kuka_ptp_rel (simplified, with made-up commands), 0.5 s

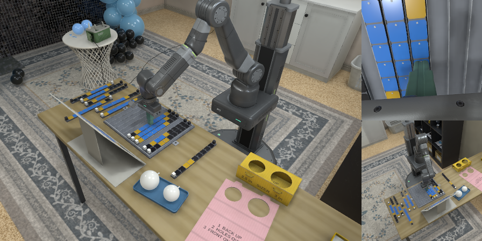R joints 13 46 81 0 53 -12, 565 -180 27, 0 0 -100, 0 -100 0, 0. Torso joints 337. Base. Camera 1175 572 841, -57 -52 -64, -69 72 2

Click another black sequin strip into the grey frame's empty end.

PTP_REL {A1 -6.83, A2 -7.83, A3 6.86, A4 0.36, A5 1.17, A6 6.63}
GRIP(27.0)
